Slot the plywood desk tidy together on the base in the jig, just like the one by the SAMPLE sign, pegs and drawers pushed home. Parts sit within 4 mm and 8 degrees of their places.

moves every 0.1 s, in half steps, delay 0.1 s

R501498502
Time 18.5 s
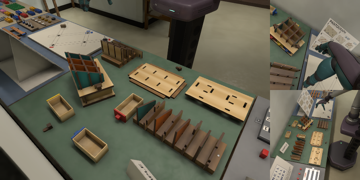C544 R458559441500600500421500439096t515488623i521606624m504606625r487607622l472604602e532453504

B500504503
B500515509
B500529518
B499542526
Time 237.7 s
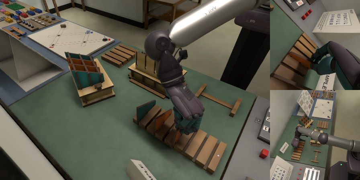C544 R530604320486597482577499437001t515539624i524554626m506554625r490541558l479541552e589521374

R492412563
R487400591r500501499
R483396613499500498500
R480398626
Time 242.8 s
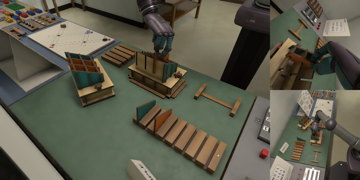C544 R519585386488598482574497433001t515539624i524554626m507555625r490543556l478542551e580498394

R501506502
R501506502
R501506502
R503508501
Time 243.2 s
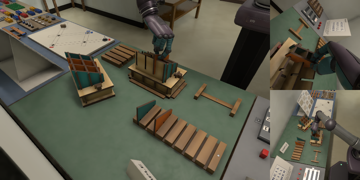C544 R519587386488598481574497433001t515539624i524554626m507555625r490543556l478542551e579499394

R503510501
R503512501
R501514502
R501514502
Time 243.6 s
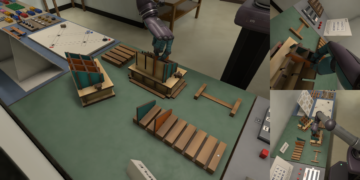C544 R519588386488597481574497433001t515539624i524554626m507555625r490543556l478542551e579500394

R501514502
R503512501
hold
hold
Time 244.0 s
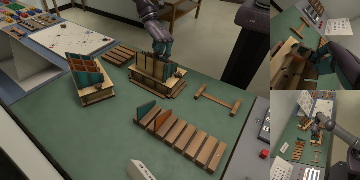C544 R519591386488598482574497433001t515539624i524554626m507555625r490543556l478542551e578501394

hold
hold
R501502502
R501504502497498499500t503516494i498492497m499493497
Rt501505498i499497499m499498499
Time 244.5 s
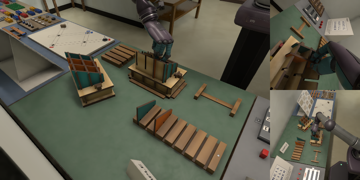C544 R519592386488598481574497433001t515539624i524554626m507555625r490543556l478542551e578502394

Rt500499500i500501500m500501500
Rt500497500i500503500m500503500
Rt500496500i500505500m501505500
Rt500495500i500506500m500505500r500498504l500499501
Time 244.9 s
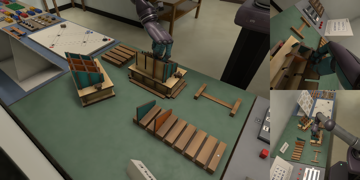C544 R519592386488597480575496434005t515536625i524556626m507557625r490543556l478542551e578502394

Rt500497500i500504500m499503500r500499504l500498505
Rt500499500i500501500m499500500r500498507l500499504
Rl500499503
Rr500500504l500500502
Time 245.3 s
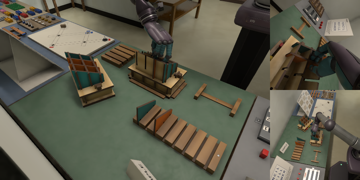C544 R519592386488597480575496434013t515533625i524561626m506561625r490541562l478540555e578502394

Rr500500502
Rr500500502l501500502
hold
Rr500500502l500500502
hold
R501496502l500500501
R503480501
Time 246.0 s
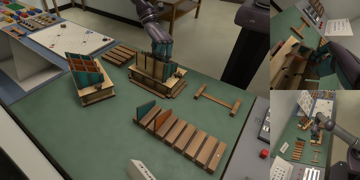C544 R519592386488597480575496434012t515533625i524560626m506560625r490540566l478540559e578502394

R501458497l501499501
R500434479
R499422455501500502500
R498434415501498502500
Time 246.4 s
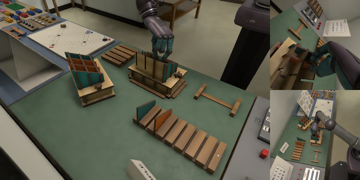C544 R519586384488597480575495434012t515533625i524560626m506560625r490540566l479539560e579500395

R497458379502496504500
R496492351
R497518339502496504500
R496542337
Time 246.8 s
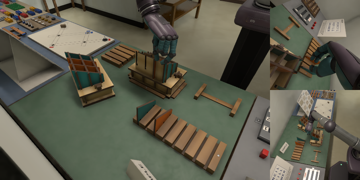C544 R518580366487597481576497435012t515533625i524560626m506560625r490540566l479539560e583498391

R497558341501496502500
R498570354499496503500
R499576374
R500570410499498503500
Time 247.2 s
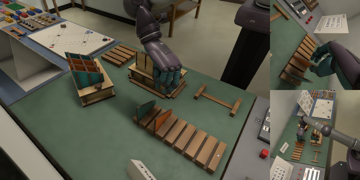C544 R517589341487598482577499437012t515533625i524560626m506560625r490540566l479539560e582510385

R500558444
R498538471
hold
hold
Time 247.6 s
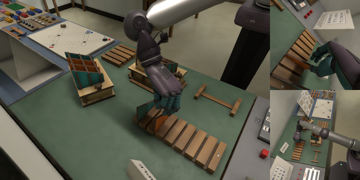C544 R517598331486597482578500437012t515533625i524560626m506560625r490540566l479539560e579521383

hold
hold
R502516504
R502530504
R502542504
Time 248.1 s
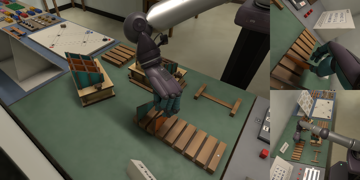C544 R517599331486597482578499437012t515533625i524560626m506560625r490540566l479539560e579522383

R501540502
R501530502
hold
hold
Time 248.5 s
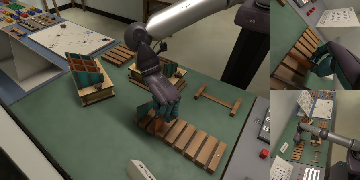C544 R517605331486597482578499437012t515533625i524560626m506560625r490540566l479539560e578526383

Rt500506500i500494500m500495500
hold
Rt500506500i500493500m500494500
Rt500502500i500494500m500494500
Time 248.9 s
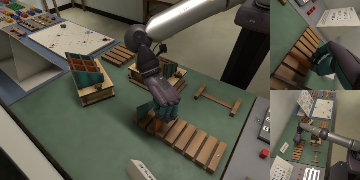C544 R517606331486597482578499437005t515537625i524556626m506557626r490540566l479539560e578526383

Rt501505498i499496498m500498498r500500499
Rt501514495i498494497m499496497r500500497l500500498
Rt502522492i498492496m499494496l501500497
Rt502522492i498490496m499492496r500500497
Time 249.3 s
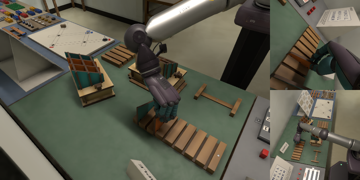C544 R517606331486597482578499437002t515537625i524554626m506555625r490540565l479539559e578526383

Ri497489496m499491496r500500497l501501497
Rr500500497
Rt503520492r500500497l500500498
Ri498488495r500500497l500500498
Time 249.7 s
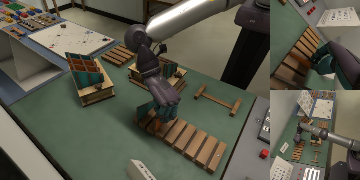C544 R517606331486597482578499437001t514539624i523555626m505555625r490540562l479540556e578526383

hold
Rr500501497l500501498
hold
R502496504
R502482504r499501499l500501499
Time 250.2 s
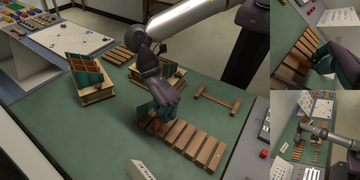C544 R517606331486597482578499437001t515539624i524554626m505555625r491541558l479540553e578526383

R502462504
R502434504
R500408509t502520492r500501499l500501499
R500382522
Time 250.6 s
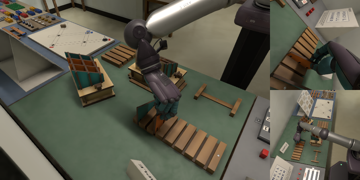C544 R517601331486597482578499437001t515539624i524554626m505555625r490542557l478541552e579523383

R498366539
R496364565
R493370590499502498500
R490388614
